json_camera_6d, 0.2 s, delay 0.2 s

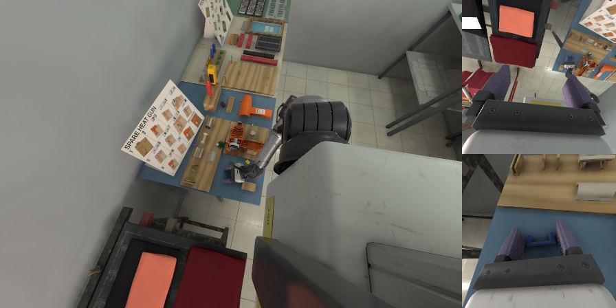R -29 115 854, -86 18 47, -1 -94 35, 59. L -310 182 133, 0 36 93, 17 -92 36, 94. Base. Head -80 69. Camera 1711, 0 -36 -93
{"right": {"position": [-0.029, 0.115, 0.854], "rotation": [-0.508, -0.297, -0.808, -0.007, -0.937, 0.349], "gripper": 0.059}, "left": {"position": [-0.310, 0.182, 0.133], "rotation": [-0.985, -0.162, 0.064, 0.174, -0.917, 0.358], "gripper": 0.094}, "base": [0.000, 0.000, 0.000], "head": [-1.396, 1.198]}

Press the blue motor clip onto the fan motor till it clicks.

{"right": {"position": [-0.029, 0.115, 0.854], "rotation": [-0.508, -0.297, -0.808, -0.007, -0.937, 0.349], "gripper": 0.041}, "left": {"position": [-0.310, 0.182, 0.133], "rotation": [-0.985, -0.162, 0.064, 0.174, -0.917, 0.358], "gripper": 0.094}, "base": [0.000, 0.000, 0.000], "head": [-1.394, 1.198]}
